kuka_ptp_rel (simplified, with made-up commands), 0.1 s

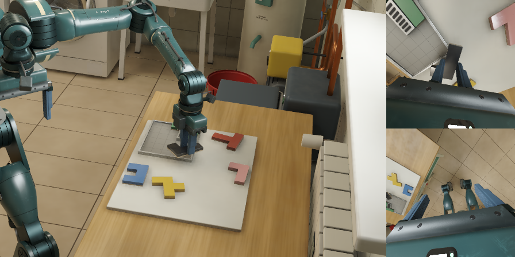R joints 114 12 -89 87 -66 97 -103, 416 13 337, 0 0 -100, 0 -100 0, 110. L joints 100 88 -117 95 89 -72 93, 369 524 72, 1 1 -100, 100 -7 1, 28. Torso joints 359. Base. Camera 1586 -460 1083, -66 54 -52, 60 80 8

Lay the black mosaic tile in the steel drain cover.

L: PTP_REL {A1 -0.57, A2 2.53, A3 0.66, A4 3.81, A5 -1.49, A6 -0.50, A7 -6.19}
L: GRIP(19.0)
